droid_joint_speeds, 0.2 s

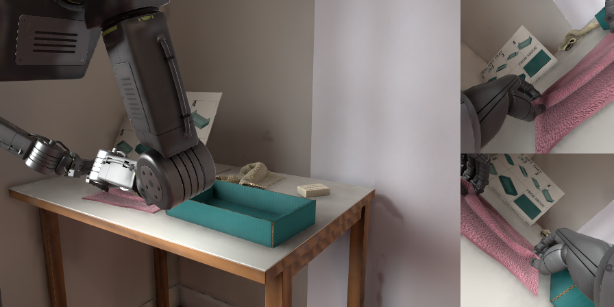R joints 10 14 -72 95 -48 -65 81, 399 45 764, 44 5 -90, 89 11 44, 3, tips 14 35 103, 18 52 106, 3 51 106, -11 48 102, -23 50 91. L joints 14 58 -73 109 -46 -51 109, 412 233 763, 44 -2 -90, -90 5 -44, 4, tips 14 -35 103, 18 -52 106, 3 -50 105, -10 -50 102, -23 -52 92. Torso joints 768. Base. Camera -332 -656 1082, 82 53 -20, 54 -84 -1

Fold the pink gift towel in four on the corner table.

[0.02, -0.02, 0.06, 0.04, 0.21, -0.03, -0.12, 0.75, -0.003, -0.039, 0.000, 0.001, 0.016, -0.004, -0.002, 0.018, -0.004, 0.000, 0.016, 0.000, -0.001, 0.018, 0.000, 0.07, 0.04, 0.00, 0.06, 0.26, 0.04, -0.16, 0.73, -0.004, 0.039, 0.000, -0.002, -0.014, 0.002, -0.001, -0.018, 0.003, 0.000, -0.014, 0.000, 0.000, -0.019, -0.001, 0.000, 0.000, 0.000, 0.00]
